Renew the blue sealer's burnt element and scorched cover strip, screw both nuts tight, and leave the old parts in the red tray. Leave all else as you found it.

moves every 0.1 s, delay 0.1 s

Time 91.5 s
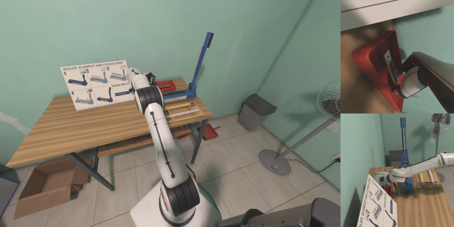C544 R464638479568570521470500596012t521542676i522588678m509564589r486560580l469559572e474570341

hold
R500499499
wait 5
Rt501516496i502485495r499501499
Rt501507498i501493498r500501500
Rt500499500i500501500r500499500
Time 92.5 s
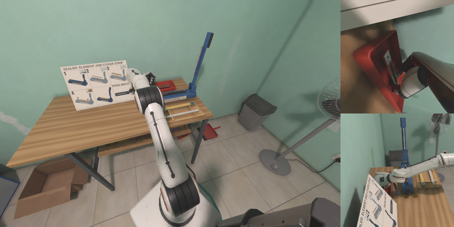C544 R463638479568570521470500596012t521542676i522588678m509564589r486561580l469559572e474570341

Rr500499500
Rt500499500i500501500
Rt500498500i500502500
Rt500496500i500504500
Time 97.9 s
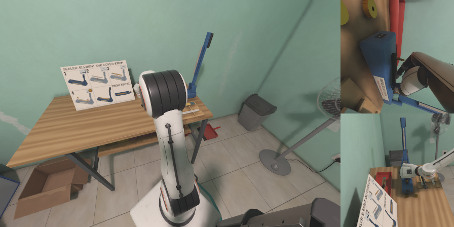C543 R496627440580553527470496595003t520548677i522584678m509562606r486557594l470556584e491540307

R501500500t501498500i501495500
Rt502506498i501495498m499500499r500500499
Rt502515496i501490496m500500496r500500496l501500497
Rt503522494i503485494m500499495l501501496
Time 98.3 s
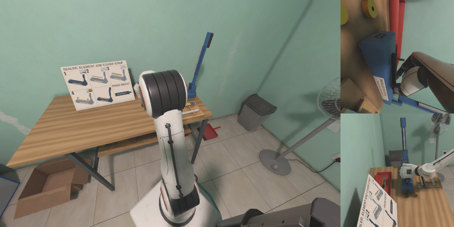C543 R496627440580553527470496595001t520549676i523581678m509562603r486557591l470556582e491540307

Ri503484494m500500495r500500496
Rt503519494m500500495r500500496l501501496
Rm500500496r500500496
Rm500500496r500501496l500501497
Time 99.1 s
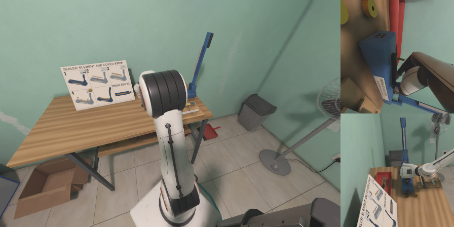C543 R496626440580553527470496595000t521550676i523581678m509562593r486558582l469559574e491540307

R500479500t503516495i502486495m500501497r500502498
R500473499t502518494i502484494m500502498
R500472500r500502499
R500472501i502485494
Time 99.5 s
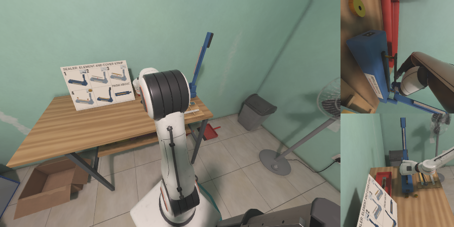C543 R496617440580553527470496595001t521550676i523581678m509564589r486560580l469559572e492539303

R498474507499500501500t502513496i502489496m500500499
R492480522498500503500t502514496i502486496
R486488537498500505500t503516495i503484495
R482496547497500506500t503517495i503483494
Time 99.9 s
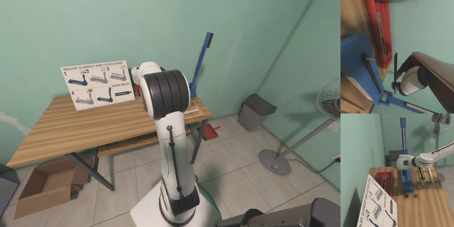C543 R492609450578557526471497596001t521550676i523582678m509564589r486561579l469559572e490541309

R481500550497500507500
R480501550497500507500
R481502548498499507500
R483507545499498506500
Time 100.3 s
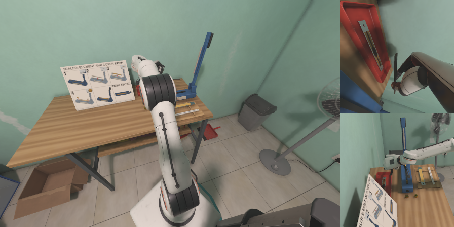C544 R483610471572566521472501596001t521550676i523581678m509564588r486561579l469559572e484554329

R486513540499499505500
R490522527500499504500
R495528514
R498529505
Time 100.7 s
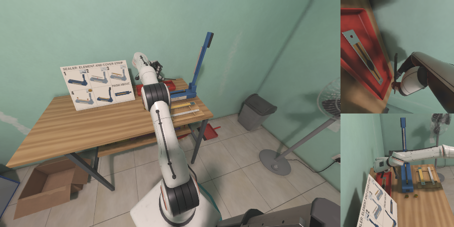C544 R479621483568571519471501596001t521550676i523581678m509564588r486561579l469559572e481567341

R499526501
R500516499t502515495i502486495
Rt502509497i501492497r499501499
Rt502508498
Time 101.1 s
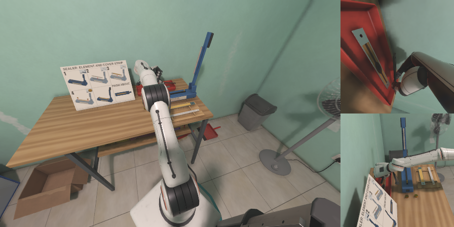C544 R479627483568570521471500596002t521550676i523582678m509564588r486561579l469559572e481568341

R500498499500500501500t502507498i501493498
hold
Rt501508498
hold
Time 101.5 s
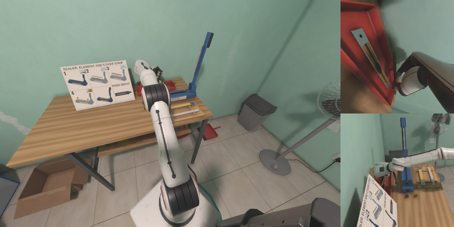C544 R479627483567571520471500596002t521550676i523582678m509564588r485561579l469559572e481568341

hold
hold
R500498499
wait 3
R490499495
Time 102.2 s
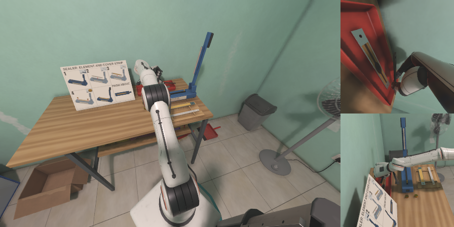C544 R479627484567571520471500596002t521550676i523582678m509564588r485561579l469559572e481568341

R480499492
R474498491t501508498i501491497
R475499491
R477503491t501510497i501489496
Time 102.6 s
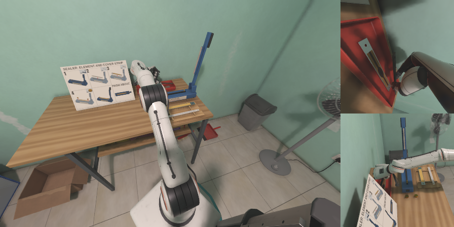C544 R469627481567571521471500596002t521549676i523582678m509564588r485561579l469559572e477568340

R481507492t501508498i501493498
R489513495
R497516498
R501511499
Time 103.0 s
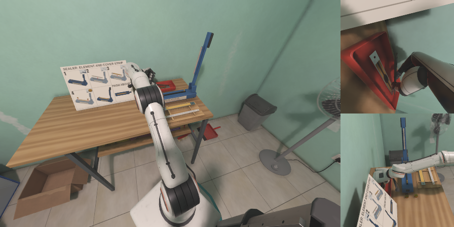C544 R463631479568571520471500596002t521550676i523582678m509564588r485561579l469559572e474569340

hold
R500498499
hold
R500500499
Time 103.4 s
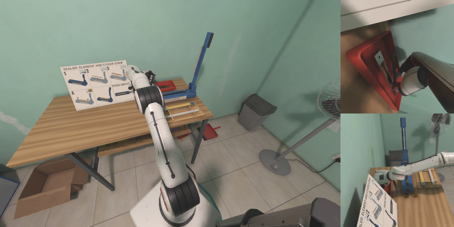C544 R463633479568571520471500596002t521550676i523582678m509564588r485561579l469559572e474570340

R500501499
R500503499
R501505499
R501505499
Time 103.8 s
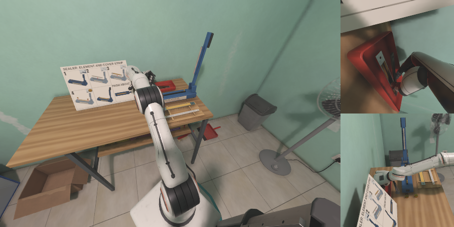C544 R463635479568571520471500596002t521550676i523582678m509564588r485561579l469559572e474570341

R501505499
R500504499
R500505499
R500504499
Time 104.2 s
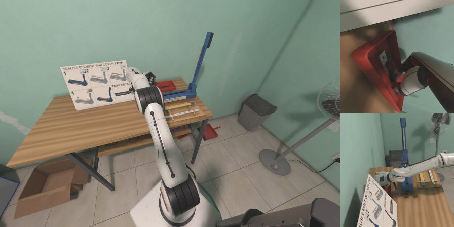C544 R463637479568571521471500596002t521550676i523582678m509564588r485561579l469559572e474570341

R500499499t500509498i501491497
Rt501510497i502489496
hold
Rt502511497
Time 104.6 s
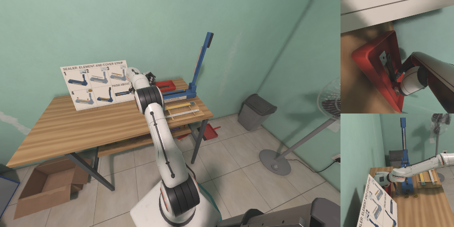C544 R463637479568571521471500596002t521550676i523582678m509564588r485561579l469559572e474570341

hold
hold
Rt501496500i500503500m498498501r500499503l501499503
Rt502493500i499504500m499500504
Rt504493500m500500504r500498502l501499503
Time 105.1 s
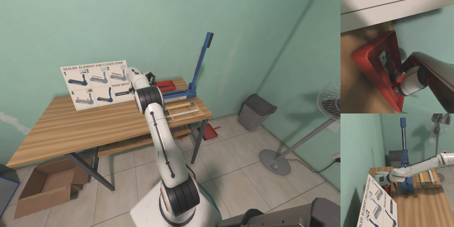C544 R463637479568571520471500596006t521546676i523584677m508563590r486560582l469558574e474570341

Rt503492500i499504500m500500504r500498501l501499502
Rt500496500i499504500m500500504r500498501l501499502
Rt498500500i500504500m499500504r500498501
Rt498502500i502503500m499500504r500498501l502499501
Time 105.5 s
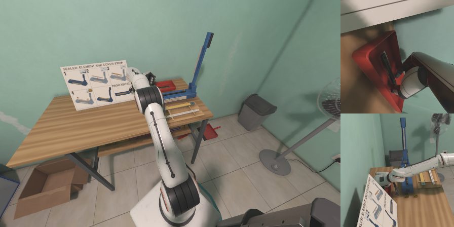C544 R463637479568571520471500596015t523540676i522590678m508563595r486557584l470557577e474570341

Rt498502500m500500504r500498501l502499501
Ri502501500m500500504r500498501
Rt499500500i502500500m500501504r500498501l501499501
Ri502500500m500501504r500498501l501499501
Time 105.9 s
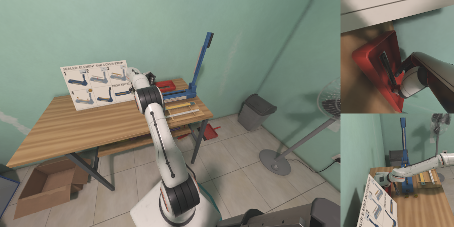C544 R463637479568571520471500596014t521542676i525591678m508563601r486555585l471556578e474570341

Ri502500500m500501504r500498501l501499501
R500497499i502500500m500501504r500498501l502499501
R500486499m500501505r500498501l502499501
R500474499i502500500m500501505r500498501l502499502
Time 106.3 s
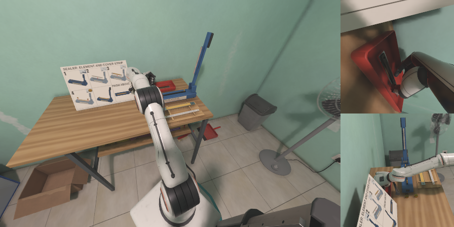C544 R463635479568571520471500596015t521542676i528591678m508565606r487552587l471554579e474570341

R501463498i502500500m500501505r500498501
R502460497m500501505r500498501l502499502
R505459491500501502500m500502505r500498501
R510462483499501504500m500502505r500498501l502499501
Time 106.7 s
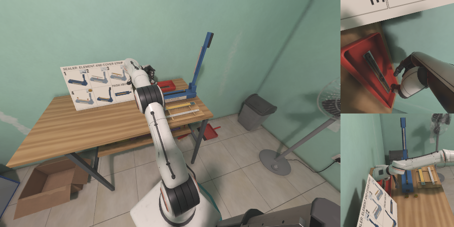C544 R464619477567572520471500596016t521542676i530591678m508566613r487550589l472552581e476566338

R517472471498500507500m499502505l502499502
R523484460496500510500m499502505
R527492454496500511500m500502505l502499502
R527496452496500512500m500503505
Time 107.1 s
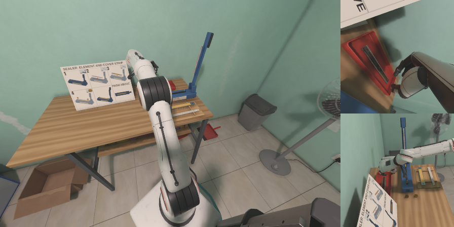C544 R472611462557580518470499595017t521542676i530591678m507569620r487549591l473551582e485549323

R527499451495501513500m500503505
R528499450494501513500m500503505r499500499
R528499451495501512500
R528499452495501512500m500501503
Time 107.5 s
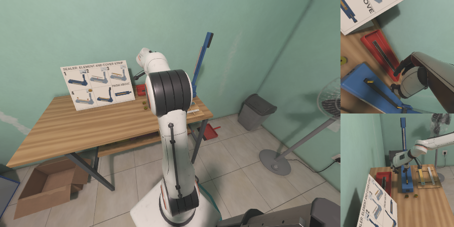C544 R484611438540591514470499596019t521542676i530591678m508573627r487549591l473550583e496538302

R529499451494501513500m500500503
R529499451494500513500
R528500451495500512500m500500502
R528500452494501512500m500500502
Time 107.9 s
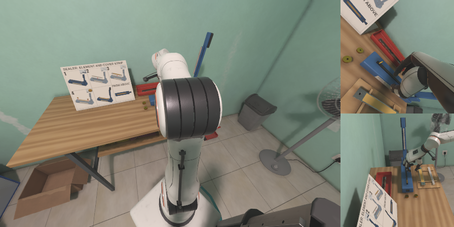C543 R493611420524597509470498595019t521542676i530591678m508572630r487549591l473550583e503534282

R529500452494501512500m500500502
R529501453494500512500m500500502
R526506455495500511500m500500502
R523513460495500510500m500500502
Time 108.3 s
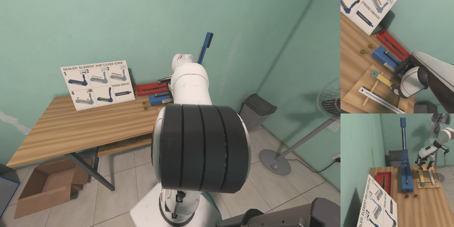C543 R504612400507600504470498595019t521542676i530591678m508572633r487549591l473550583e502534265

R515523474495500507500m500500502
R508531488m500500502
R503533496m500500502
R501528499499501500500m500500502
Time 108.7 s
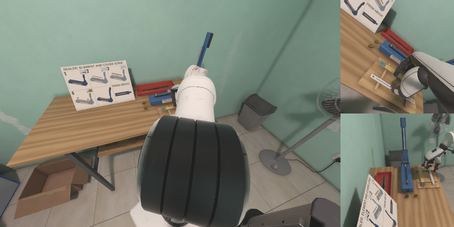C543 R508624392500600500470500595019t521542676i530591678m507572635r487549591l473550583e501534264

R501517500m500500502
Rm500500502
R500500499m500500502
Rm500500502
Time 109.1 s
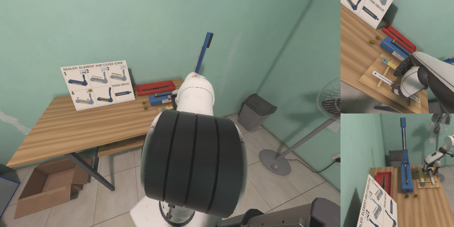C543 R508628392500600500471500596019t521542676i530591678m507572638r487549591l473550583e501534265

Rm500500502
Rm500500502
R500500500m500500502
R500500501m500500502
Rm500500503
hold
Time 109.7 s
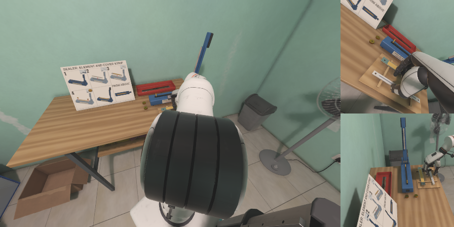C543 R508628392500600500471500596019t521542676i530591678m507572642r487549591l473550583e501534265

Rm500500503
R500500500m500501503
Rm500501503
Rm500501503
hold
Rm500501503
hold
Rm500501503
hold
Rm500501502
